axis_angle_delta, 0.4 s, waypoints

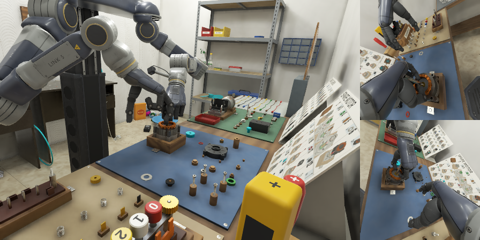R 407 -162 154, 0 0 -100, 58 81 0, 86, tips 15 -4 124, 23 97 126, 7 97 125, -10 40 66, -22 39 60. L 371 -12 85, -5 -3 -100, -49 87 0, 12, tips 17 -27 107, 18 -64 108, 7 -45 65, -10 -41 58, -22 -41 52. Base. Camera 764 -585 332, -49 82 -32, 85 53 6

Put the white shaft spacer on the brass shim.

right rotation: 0.12 0.02 0.99 0.4; thumb: 0.0 -0.1 0.0; index: 0.1 0.1 0.0; middle: 0.0 0.0 0.0; ring: 0.0 0.0 -0.1; little: 0.0 0.0 -0.1
left position: 0.0 0.0 0.6; gripper: 1.3; thumb: 0.0 0.0 0.0; index: -0.1 -0.2 0.0; middle: 0.0 0.0 0.0; ring: 0.0 0.0 0.1; little: 0.1 0.0 0.0
base: 0.0 0.0 0.0
